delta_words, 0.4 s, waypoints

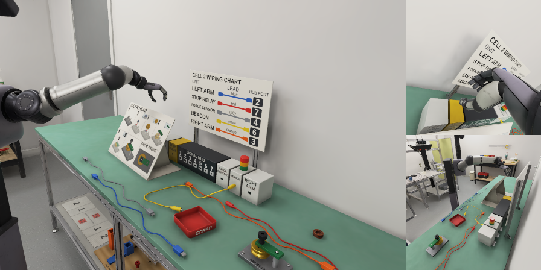R -210 272 1354, 27 91 31, 93 -33 15, 35, tips 13 16 104, 18 63 105, 3 63 105, -10 64 102. Base. Camera 585, 1 32 95, 100 -4 0

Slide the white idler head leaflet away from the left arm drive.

R left 8 down 2 near 5 tipnear 10 ccw 12 tipleft 4t500500500i500500500m500500500r500500500 B500500500
